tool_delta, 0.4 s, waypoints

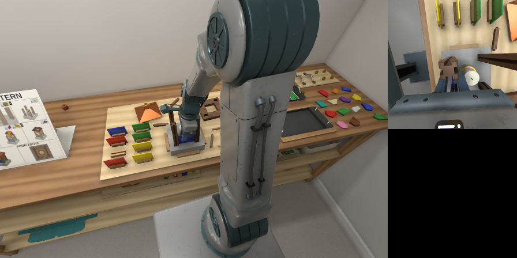R -42 574 422, -19 98 -4, -22 0 97, 22. Camera 682, 0 78 62, 100 0 0

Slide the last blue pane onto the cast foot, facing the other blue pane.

R530504382500500500500
